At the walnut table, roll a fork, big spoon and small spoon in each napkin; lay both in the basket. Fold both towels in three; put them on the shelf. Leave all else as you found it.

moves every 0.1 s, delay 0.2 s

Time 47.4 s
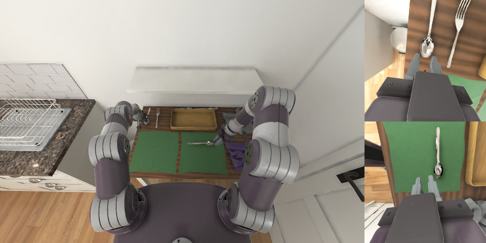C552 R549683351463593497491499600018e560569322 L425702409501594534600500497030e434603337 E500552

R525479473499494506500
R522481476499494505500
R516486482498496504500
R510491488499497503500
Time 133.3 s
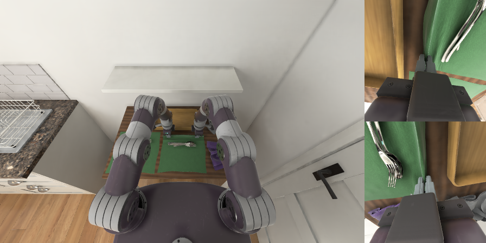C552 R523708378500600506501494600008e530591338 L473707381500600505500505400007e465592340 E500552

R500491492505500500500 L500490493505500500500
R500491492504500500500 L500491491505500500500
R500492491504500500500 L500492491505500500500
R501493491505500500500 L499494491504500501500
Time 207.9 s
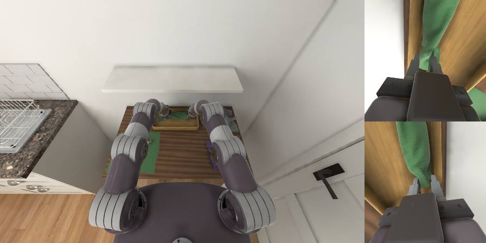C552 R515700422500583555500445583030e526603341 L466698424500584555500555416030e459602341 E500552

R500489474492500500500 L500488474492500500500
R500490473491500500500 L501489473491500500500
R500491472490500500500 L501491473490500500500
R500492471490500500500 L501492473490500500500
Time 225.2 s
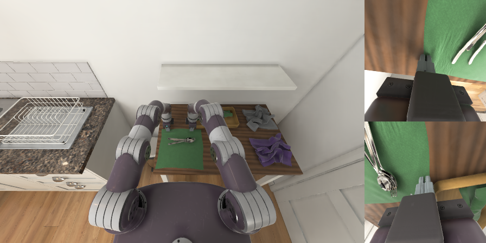C552 R513709392500600500500500600004e525605341 L470710395500600500499500400003e462608342 E500552

R490499496 L499497493
R491501497 L499499493500500500500
R494504498 L499501495
R497506498 L500502497
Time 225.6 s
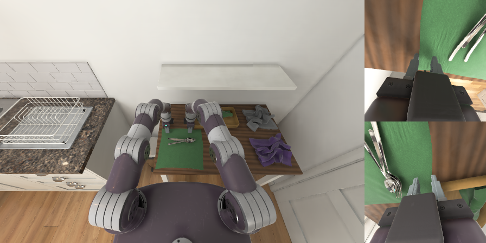C552 R510708391500600500500500600032e523604341 L470708394500600499500499400032e462605342 E500552

R499506498 L500503498
R500505499 L500503499
R500504499 L500502499
L500501499
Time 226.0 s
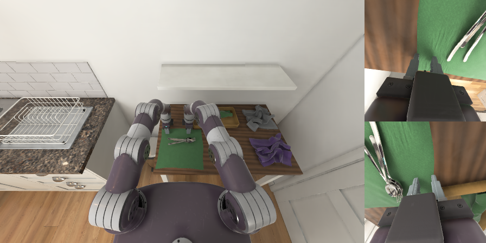C552 R508710391500600500500500600032e522607341 L470710393500600499499499400032e462606342 E500552

hold
R501500499
hold
hold
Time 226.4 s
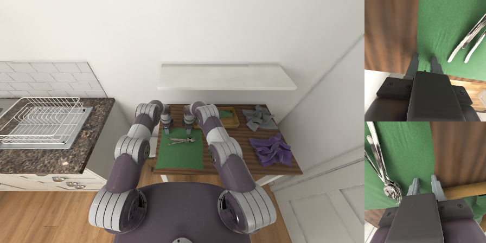C552 R508711391500600500500500600032e522607341 L470710393500600499499499400032e462606342 E500552

R500499498 L500500499
R500500497
R500501497 L500501498
R500502497 L500502498
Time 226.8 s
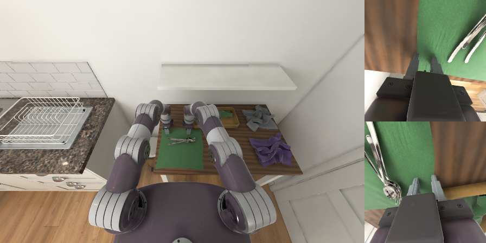C552 R508712391500600500500500600032e522607341 L470711393500600499499499400032e462606342 E500552

R500502498
R500503498
hold
R500502498
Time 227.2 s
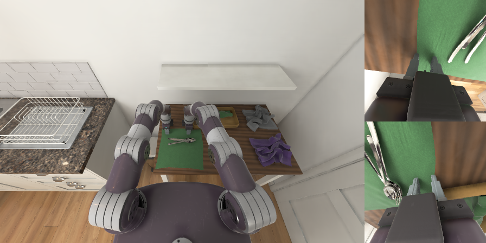C552 R508712391500600500500500600032e522608341 L470711393500600500499500400032e462606343 E500552

R500502498500500500496 L500502498500500500496
hold
R500502497500500500496 L500502497499500500496
R501502496 L500502496
R501502496500500500496 L500502496499500500495
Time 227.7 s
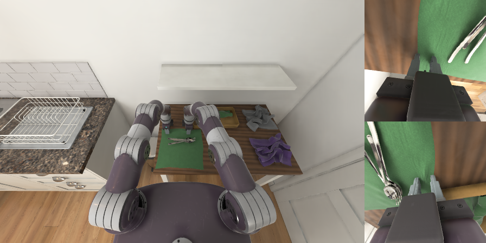C552 R508712391500600500500500600024e522608341 L470711393500600500500500400024e462606343 E500552

R500501496 L500502495
R500501497500500500496 L500502495499500501496
R500502497 L500502495
R500501497500500500496 L500502495500500500496
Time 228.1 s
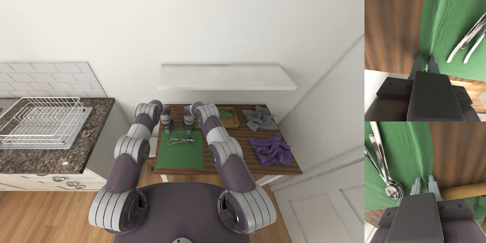C552 R508712390500600500500500600016e522607341 L470711393500600500500500400016e462606343 E500552

R500501496
R501502496500500500497 L500502496499500500497
R501502496 L500502495
R500501496500500500497 L500502495499501500497
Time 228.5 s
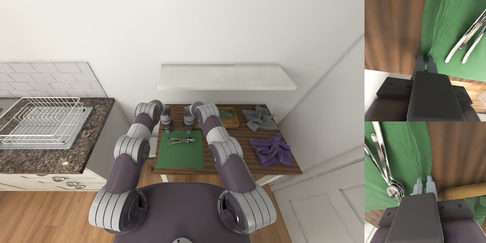C552 R508712389500600500500500600009e521606341 L470711392500600500500500400009e462605342 E500552

R500502496
R501502497 L499502496500500500497
R501501496499500500500
R500502496499500500497 L499502496
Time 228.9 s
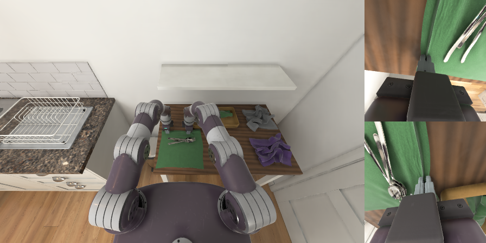C552 R508712388500600500500500600006e521605341 L470711391500600500499500400002e462604342 E500552

hold
R501501498
hold
R501502498500500500497
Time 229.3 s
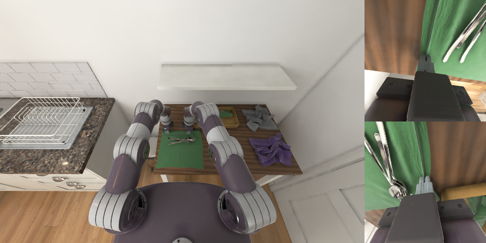C552 R507712388500600500500500600002e521605341 L470711390500600500499500400002e462604342 E500552

hold
hold
R500500498 L500501497
R500498497 L500499496
R500495497 L500495495
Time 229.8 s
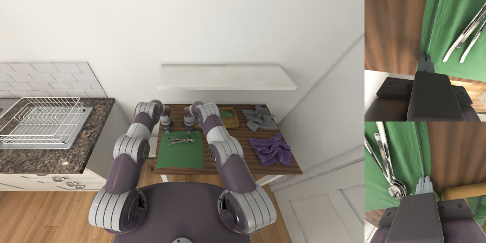C552 R508712388500600500500500600002e521605341 L470711390500600500499500400002e462604342 E500552

R500492497 L501492495
R500489496 L501489494
R500488495 L501488493500499501500
R500488494 L501488493
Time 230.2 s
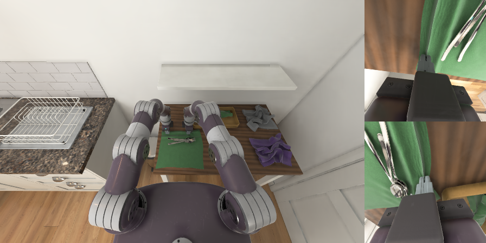C552 R508710387500600500500500600002e521602340 L470709389500600500499500400002e462601341 E500552

R500489494 L501489493
R500489493 L501490493
R500490492 L500490492
R500490492501500500500 L500490491501500500500
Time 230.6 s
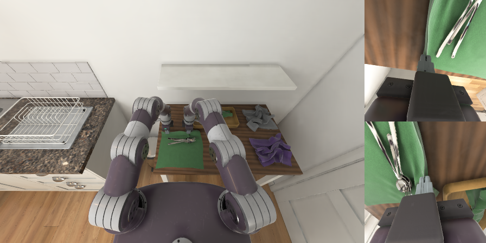C552 R507705385500600500500500600002e521597339 L470704386499600500500500400002e462595340 E500552

R500491491 L500491490
R501492490 L500492490
R501493489 L500493490
R500495489501500500500 L501494489501500500500
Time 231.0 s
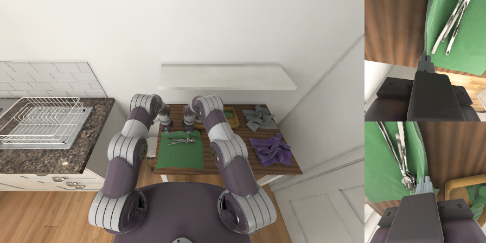C552 R507702382500600501500499600002e521591337 L470700383499600501500501400002e463590338 E500552

R500496488 L501496487
R500497487 L500497487
R500498487 L500497487
R500498487501500500500 L500498487
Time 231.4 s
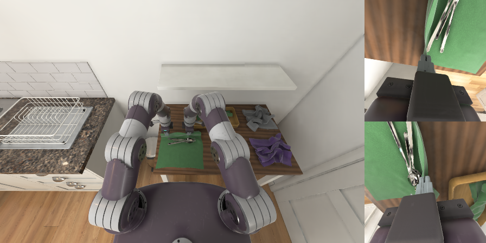C552 R507699377500600502500498600002e521586335 L470698378499600502500502400002e463585336 E500552

R500499488 L500499488501500500500
R500501487 L500501488
R500501487 L500501487
R500502488501500500500 L500502488501500500500
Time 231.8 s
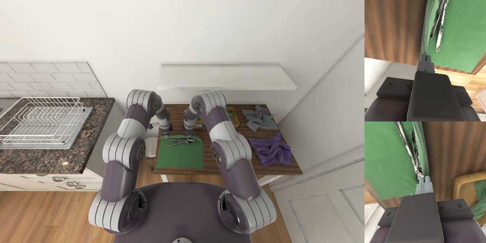C552 R507699372500600503500497600002e520583334 L470698373499600503500503400002e463582335 E500552

R500503488 L500503488
R500503489 L500504488
R500503491501500500500 L501505490
R500505491 L501507491
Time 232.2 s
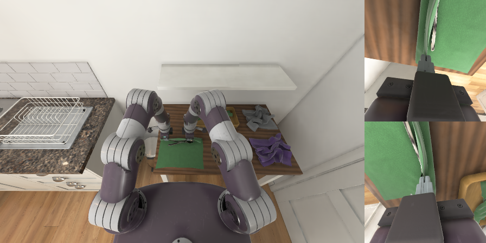C552 R507700367500600504500496600002e519582332 L470699368499600504500504400002e464581333 E500552

R500506492 L500508491
R500506493 L500508492
R500505494 L500509492501501500500
R500505494 L500508493
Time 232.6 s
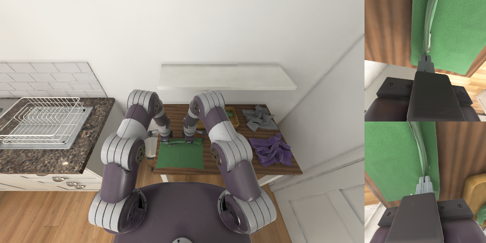C552 R507703364500600505500495600002e518582332 L470702365499600504500504400002e464582334 E500552

R500504495 L500507493
R501503496 L500505495
R501502497 L500503497
L500501498
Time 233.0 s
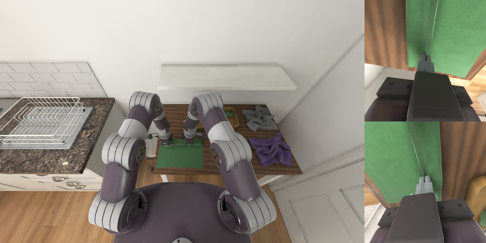C552 R507705361500600505500495600002e517583332 L470706362499600504499504400002e465584334 E500552

hold
hold
R500499499
R500499499500500500510 L501499499500500500510
R500499499500500500508 L501499499500500500508
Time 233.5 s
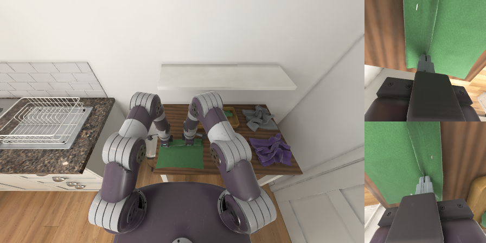C552 R507706361500600505500495600002e517584333 L470707361499600504500504400002e465585334 E500552

hold
hold
R500499499500500500510 L500499499500500500511
hold
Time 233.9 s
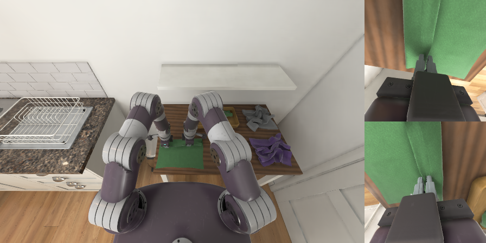C552 R507706361500600504500496600010e517584333 L470707361499600504499504400009e465585334 E500552

hold
hold
hold
hold
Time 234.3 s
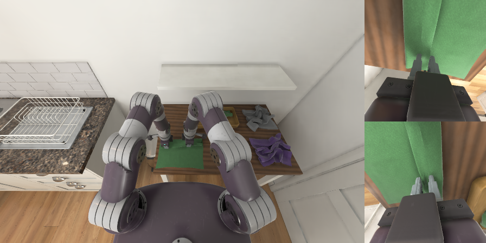C552 R507706361500600504500496600020e517584333 L470707361499600504499504400020e465585334 E500552

R500496498 L500496499
R501493498499500500500 L500492498499499499500
R502489496 L500488496498499499500
R502487493498500500500 L499485494498500500500
R503487489498500500500 L499485490498500500500
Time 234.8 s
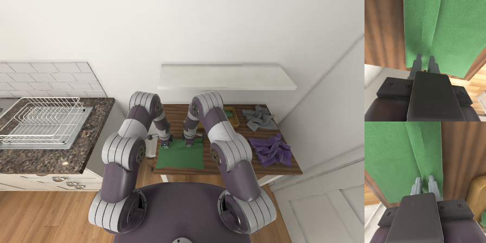C552 R507704361500600504500496600020e517583332 L470706361500600504500504400020e465584334 E500552

R505490485498500500504 L500488485498500500503
R507495480 L500493481
R508499477 L499497479
R509501475 L499499477
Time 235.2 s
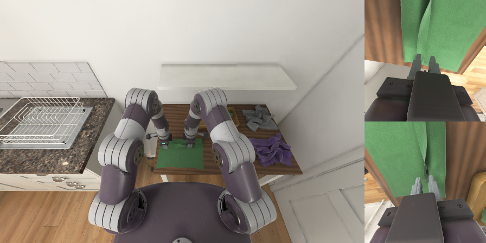C552 R509699356500600501500499600023e518577330 L470700357500600501500501400023e464578331 E500552

R509502474499500500504 L499499476500500500504
R509502473 L499500476
R508502473 L499500476
R508502473e499498501 L500500476
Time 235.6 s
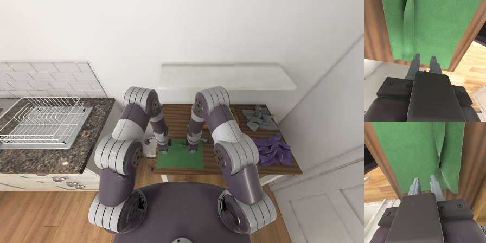C552 R512700346500600501500499600028e519575328 L469700348500600501500501400027e465575329 E500552

R509502474500500500503e499499502 L500500476500500500504
R508503476e500501503 L499501478e501500491
R507503479e499502502 L499501481e498502485
R505501484e499501502 L499500485e498501486
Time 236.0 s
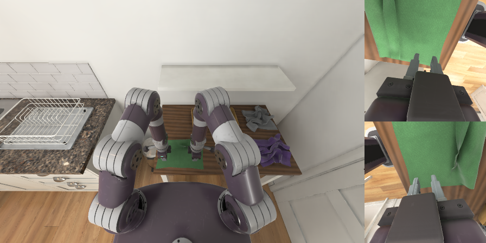C552 R516703335500600500500500600031e519576328 L469702338500600501500501400031e466576328 E500552

R503500489e499501502 L499500489e499501491
R502500494e501501498 Le499501496
Re501501498 L500499498
hold
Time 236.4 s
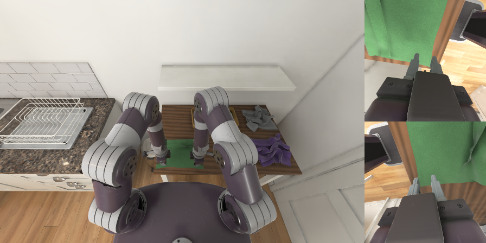C552 R518703328500600500500500600031e518576329 L469702331500600501500501400031e466575322 E500552

hold
R498501499 L500501499
R497504500e499502501 L500504499e502504508
R495507500e496508502 L500507500e503507511
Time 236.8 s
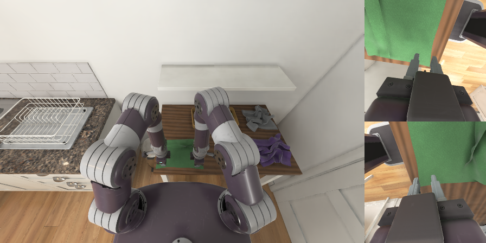C552 R519703328500600500500500600031e518576328 L468701331500600500500500400031e466575321 E500552

R494509500e494510503 L500510500e503510509
R495511499e495512504 L500512500e503512508
R496511499e496512504 L500511500500501500500e502512508
R498510499e497511504 L500510499e502510507
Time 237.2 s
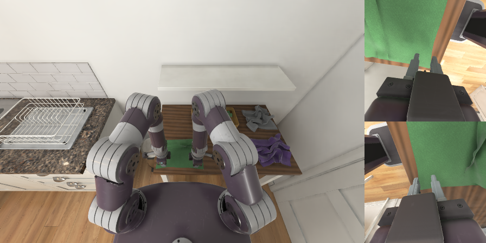C552 R517706328500600500500500600031e516579329 L468705331500600500500500400031e467578325 E500552

R499508500e499509504 L500508499
R500506500e499507503 L500505500
R500504500 L500503499
hold
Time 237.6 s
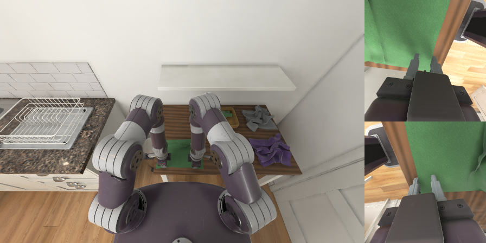C552 R516711328500600500500500600031e515583330 L468710331500600500499500400031e468583328 E500552

L501500499
hold
R500499499
hold
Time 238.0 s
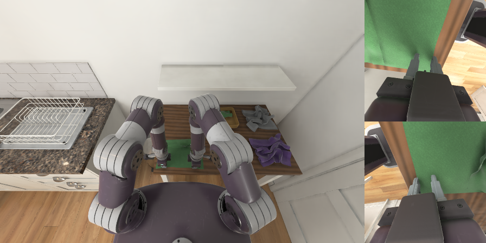C552 R516712328500600500500500600031e514585331 L469711331500600500499500400031e468584328 E500552

R500500499
L500500499
R500501499 L500501499
R500501499 L500502499
